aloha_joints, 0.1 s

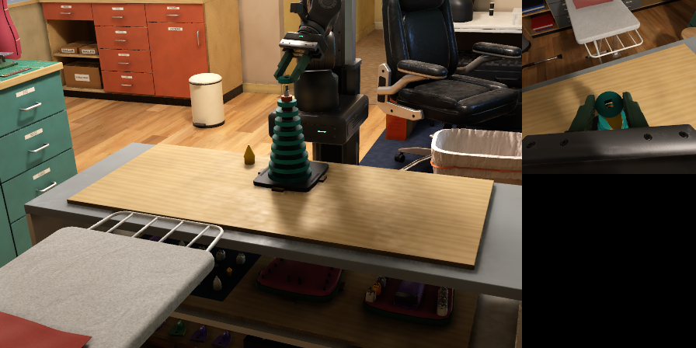R joints -23 13 125 -97 29 -56, 501 76 290, 76 -21 -62, -27 -96 0, 39. Torso joints 498. Base. Camera 1922 642 662, -84 -38 -38, -40 92 -5
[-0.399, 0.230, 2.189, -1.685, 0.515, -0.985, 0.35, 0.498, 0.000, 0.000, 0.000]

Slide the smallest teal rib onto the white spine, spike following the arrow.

[-0.384, 0.253, 2.201, -1.759, 0.510, -0.913, 0.27, 0.498, 0.000, 0.000, 0.000]
